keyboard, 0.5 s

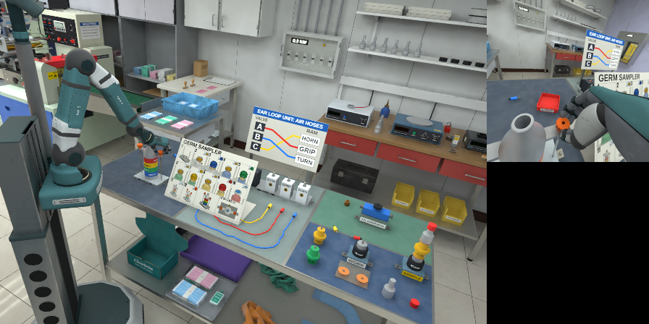R -356 750 1465, -14 89 44, 95 -1 32, 16, tips 8 33 122, 25 64 126, 5 63 125. Base. Camera 1786, 4 47 88, 100 -9 0

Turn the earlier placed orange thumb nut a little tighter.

> r13 k2 q2 l1 z6 thumb -13 -24 7 index 3 18 5 middle 0 15 4
